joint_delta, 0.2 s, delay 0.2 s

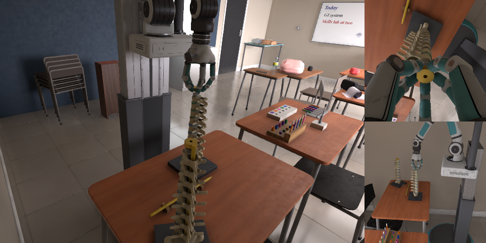R joints 8 13 135 0 31 -164, 419 -50 346, 0 0 -100, -91 41 0, 22, tips 0 -19 146, 18 -6 146, 12 16 146, -11 15 146, -18 -6 146. Torso joints 882. Base. Camera 985 -530 574, -72 54 -44, 58 81 5

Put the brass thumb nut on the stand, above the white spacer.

R500503501500495500485t500507496i491502495m495491495r505493495l508503496 B500500500
